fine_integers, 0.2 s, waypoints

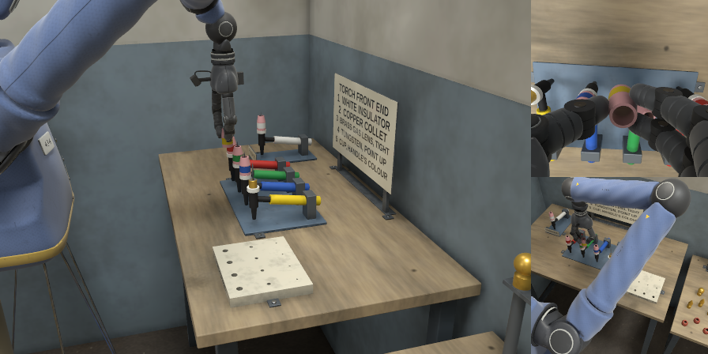R 592 -13 217, 0 1 -100, 0 100 1, 16, tips 0 -20 176, 15 19 178, -15 18 178. Base. Camera 361 -1304 611, 23 90 -37, 97 -26 -2
59204,-1283,21698,58,31395,135,1606,0,-2007,17612,1517,1852,17814,-1517,1846,17767,0,0,0

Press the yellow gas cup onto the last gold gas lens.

60481,-6425,23349,69,31393,-4,143,0,-674,17132,1517,707,17412,-1517,903,17437,11,1,1
